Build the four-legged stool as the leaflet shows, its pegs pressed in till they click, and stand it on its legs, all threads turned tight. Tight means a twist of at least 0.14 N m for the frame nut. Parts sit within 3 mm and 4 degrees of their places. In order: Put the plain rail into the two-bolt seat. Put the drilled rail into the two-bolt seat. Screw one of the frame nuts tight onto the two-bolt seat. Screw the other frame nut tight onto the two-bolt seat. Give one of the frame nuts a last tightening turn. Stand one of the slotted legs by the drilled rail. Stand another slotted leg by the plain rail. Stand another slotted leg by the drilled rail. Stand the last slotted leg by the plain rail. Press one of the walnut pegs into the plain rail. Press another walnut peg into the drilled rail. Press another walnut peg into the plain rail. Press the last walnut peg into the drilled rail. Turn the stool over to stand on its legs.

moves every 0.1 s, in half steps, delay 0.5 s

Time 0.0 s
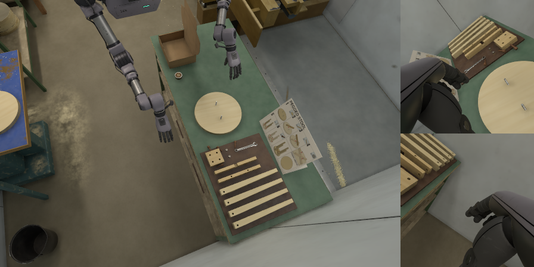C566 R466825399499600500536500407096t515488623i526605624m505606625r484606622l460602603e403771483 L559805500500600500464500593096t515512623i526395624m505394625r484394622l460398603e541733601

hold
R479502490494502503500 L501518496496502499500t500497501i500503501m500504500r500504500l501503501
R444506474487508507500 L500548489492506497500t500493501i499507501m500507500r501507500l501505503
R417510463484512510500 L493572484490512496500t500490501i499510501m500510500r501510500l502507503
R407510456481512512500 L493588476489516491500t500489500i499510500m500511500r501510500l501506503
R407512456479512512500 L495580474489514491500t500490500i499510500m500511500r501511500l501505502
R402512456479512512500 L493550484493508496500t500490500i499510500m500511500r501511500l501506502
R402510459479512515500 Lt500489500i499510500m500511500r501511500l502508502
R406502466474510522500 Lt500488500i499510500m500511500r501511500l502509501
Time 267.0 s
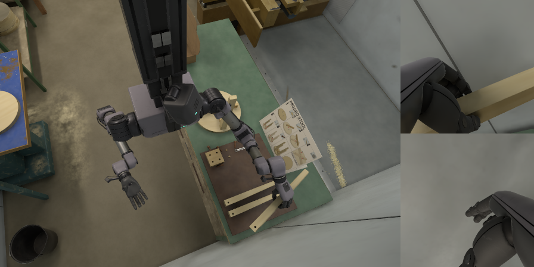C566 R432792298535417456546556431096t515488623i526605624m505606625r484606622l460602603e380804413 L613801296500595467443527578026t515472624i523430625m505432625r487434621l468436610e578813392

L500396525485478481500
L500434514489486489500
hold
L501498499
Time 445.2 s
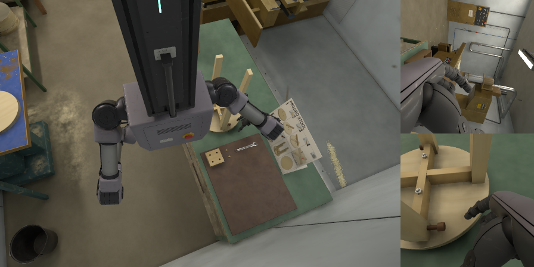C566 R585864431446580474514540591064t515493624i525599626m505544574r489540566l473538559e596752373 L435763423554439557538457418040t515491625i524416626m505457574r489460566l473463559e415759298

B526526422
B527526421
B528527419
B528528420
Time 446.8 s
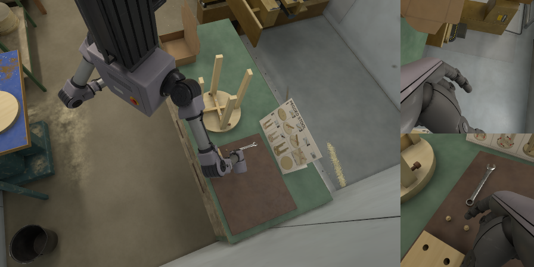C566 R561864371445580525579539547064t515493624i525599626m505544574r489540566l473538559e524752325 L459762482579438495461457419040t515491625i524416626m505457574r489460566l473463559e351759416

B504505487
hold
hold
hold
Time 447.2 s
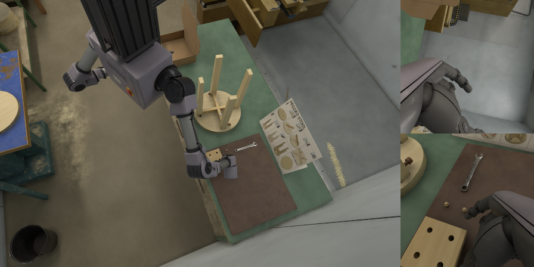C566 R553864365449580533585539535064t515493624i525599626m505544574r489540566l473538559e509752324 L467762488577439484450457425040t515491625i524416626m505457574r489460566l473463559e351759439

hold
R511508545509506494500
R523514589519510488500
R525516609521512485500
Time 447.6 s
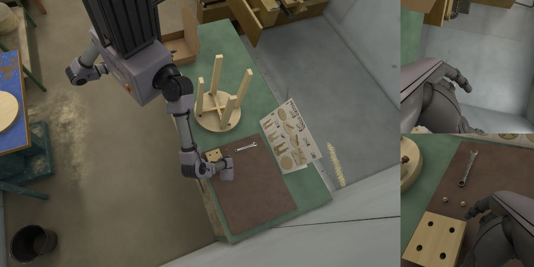C566 R550864362451580535586539531064t515493624i525599626m505544574r489540566l473538559e504752324 L470762490576439480446457427040t515491625i524416626m505457574r489460566l473463559e352759446

R527516605520512486500
R525516606519512488500
R525514606517514486500
R525512606517514486500
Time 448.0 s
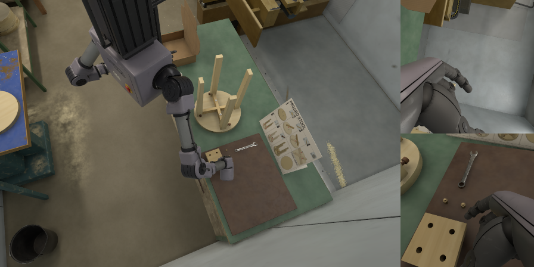C566 R551865366453580538587537531064t515493624i525599626m505544574r489540566l473538559e504754325 L470763489576439480447457427040t515491625i524416626m505457574r489460566l473463559e351759446

R525512606516514488500
R524512605513514487500
R520512598511514489500
R510510579507510493500
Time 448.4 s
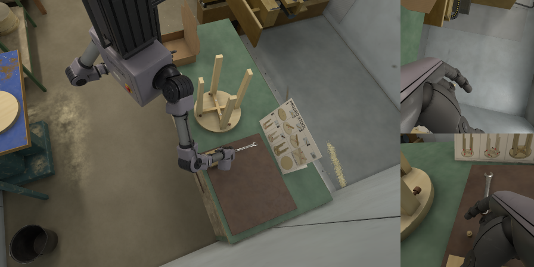C566 R557869390465577554593523528064t515493624i525599626m505544574r489540566l473538559e500766337 L470762490576439480447457427040t515491625i524416626m505457574r489460566l473463559e352759446

R499510554
R492512535
R492510532
R492510532
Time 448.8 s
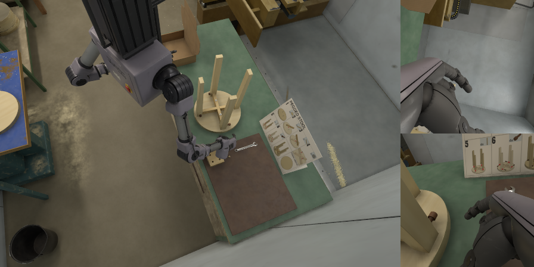C566 R563871414478572566597511520064t515493624i525599626m505544574r489540566l473538559e498776353 L470762490576439480447457427040t515491625i524416626m505457574r489460566l473463559e352759446

R492510530
R495506518
hold
hold
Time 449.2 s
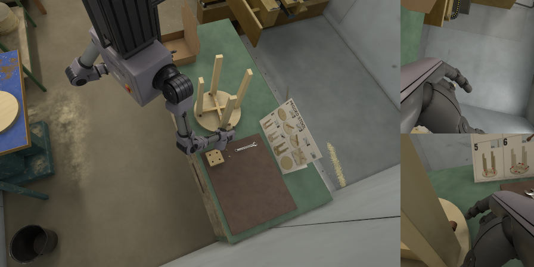C566 R564873428483571569598508516064t515493624i525599626m505544574r489540566l473538559e497781364 L470763490576439480447457427040t515491625i524416626m505457574r489460566l473463559e351759446

hold
hold
R499500501501500499500t501504500i500496500
Rt500508500i499493500
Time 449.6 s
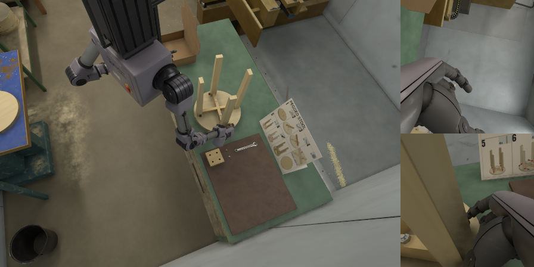C566 R562875434483571569598508516064t515493624i525599626m505544574r489540566l473538559e496782369 L470762490576439480447457427040t515491625i524416626m505457574r489460566l473463559e351759446

R500502503t500510500i499490500
R499502504t500511500i499490500
Rt500511500i500501500
R494500500t501504501i500495501
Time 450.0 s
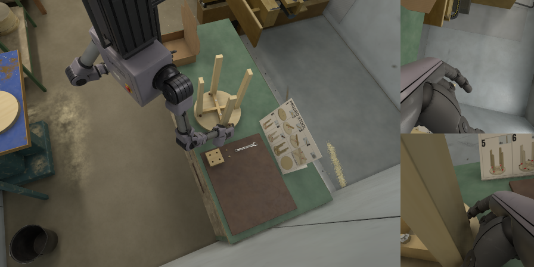C566 R562875434483571569598508516064t515493624i525599626m505544574r489540566l473538559e496782369 L470763490576439480447457427040t515491625i524416626m505457574r489460566l473463559e351759446

R493500498t501515500i498482500m500500498r500500498l500500498
R494500500t502527498i497465497m500500497r500500497
R493502498t502538494i496456493m500500497r500500497l500500497
R493500498i497463493m500500497r500500497
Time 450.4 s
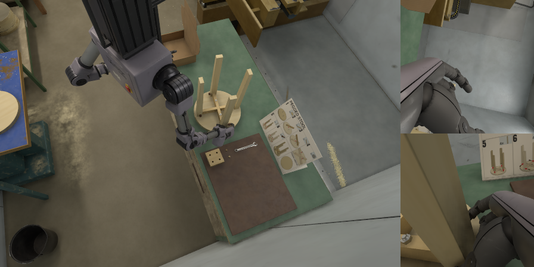C566 R562875435484570569598507516050t515503624i525592625m505544574r489540566l473538559e496782369 L470762490576439480446457427040t515491625i524416626m505457574r489460566l473463559e351759446

R493500498t503538492i497461491m500500497r500500497l500500498
R494500497t504539490i497463489m500500497r500500497l500500498
R496500499t504541488i497463488m500500497r500500497l500500498
Rt504540487i497464487m500500497r500501497l500501498
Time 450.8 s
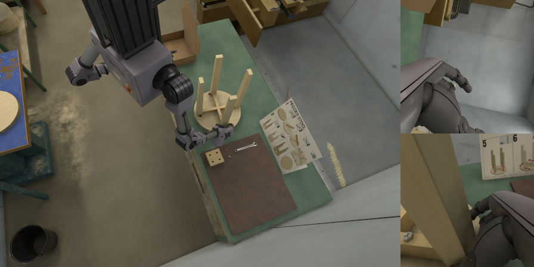C566 R561875435484571569598507516042t515508625i524587626m505544572r489540564l473538558e495783369 L470763490576439480446457427040t515491625i524416626m505457574r489460566l473463559e351759446

R496500499t504539488i497463487m500500497l500501498
R496500499m500500497r500501498l500501498
R496500499t504537489r500501498l500501498
Rt503535490i497464489m500501498r500501499
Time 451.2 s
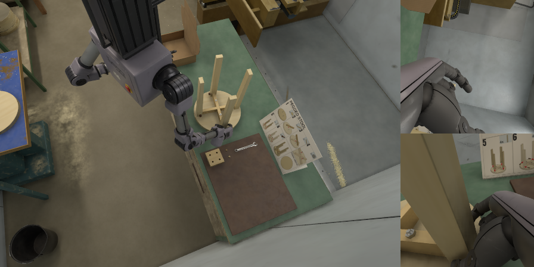C566 R560875434484570569598507516032t514515625i523578626m505544568r489540560l473538555e494782368 L470763490576439480447457427040t515491625i524416626m505457574r489460566l473463559e351759446

Rt503533491i497466490r500502499l500501499
Rt503532491i497467490l500501499
Rt503531492
Rt502523495i498475495
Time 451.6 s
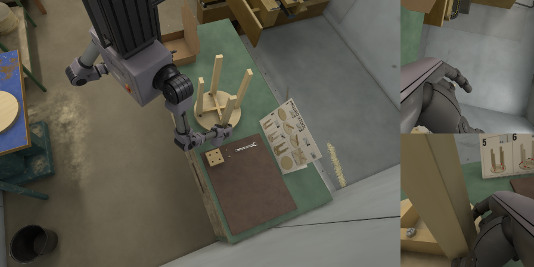C566 R559875434484570569598507516031t514516624i523580626m505544564r488541557l473539552e494782368 L470762490576439480446457427040t515491625i524416626m505457574r489460566l473463559e351759446

Rt500508499i499491499
Rt500499500i500500501l500500501
Ri500500499
Rt500499500i500499500
Rt500499500i500499500
Rt500497500i500501500
Rt500493500i500504500m500499503r500498503l500498502
R500498497m500499507r500499505l501498505
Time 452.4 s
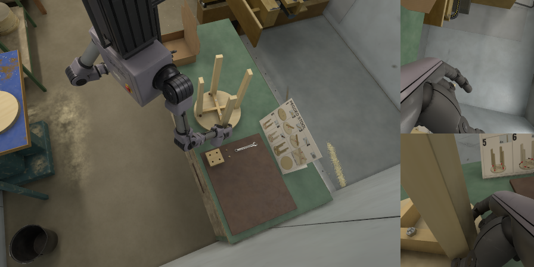C566 R559875434484571569598507516034t514515624i524583626m505545563r488543556l472540551e493782368 L470762490576439480446457427040t515491625i524416626m505457574r489460566l473463559e351759446

R506492480m500498507r500499505l501498506
R512488461t501499500i500499500m500500506r500499506
R513486451i500498500m500500505r500499505l500499503
R512486455i500497500r500499504
R509490472t500501500i500497500r500499502
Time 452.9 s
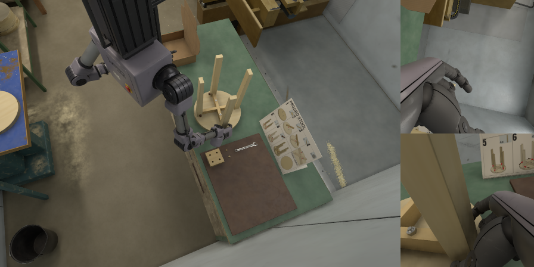C566 R559875434484571569598507516040t514511624i524586626m505544564r488542557l472539553e493782368 L470763490576439480447457427040t515491625i524416626m505457574r489460566l473463559e351759446

hold
hold
hold
R524484476501504521500 L521512533507516507500
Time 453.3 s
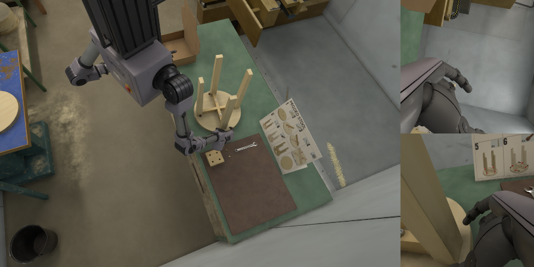C566 R561873426484571569599507516041t515508624i524586626m505543573r489541564l473537559e495781362 L470763490576439480446457427040t515491625i524416626m505457574r489460566l473463559e351759446

R549466453505508543500 L540524567512532516500
R562456454503514552500 L543522587515536521500
R556456463499518554500 L533518585515532527500
R549452472493522556500 L528512592516528531500
